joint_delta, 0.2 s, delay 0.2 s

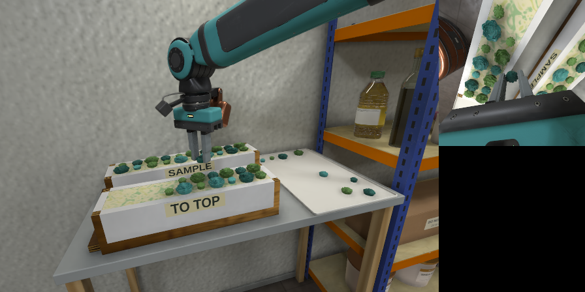R joints -36 17 88 0 75 82, 677 450 139, 0 0 -100, 72 69 0, 25. Camera 184 507 334, 92 -20 -33, -23 -97 -5

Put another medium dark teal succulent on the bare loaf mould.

R439526472505503553498
